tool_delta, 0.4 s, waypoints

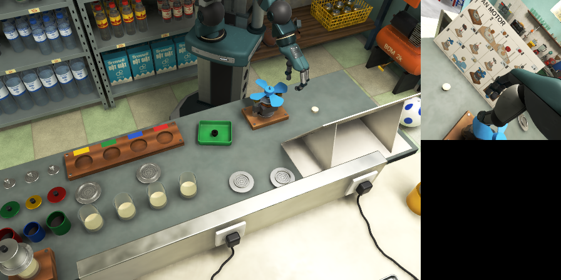R 289 819 900, 0 100 -1, 51 -1 -86, 38, tips 15 20 124, 24 73 126, 7 73 125. Base. Camera 1784, 0 79 62, 100 0 0

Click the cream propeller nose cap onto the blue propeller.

R591539568500500482501t500500500i500500500m500500500 B500500500
